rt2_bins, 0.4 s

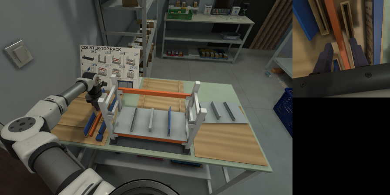R 797 245 839, 0 1 -100, -19 -98 -1, 34. Base. Head -2 45. Camera 251 -3 1468, 71 -3 -70, -4 -100 0

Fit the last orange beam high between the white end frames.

0 128 128 126 128 128 128 255 128 128 128 128 128
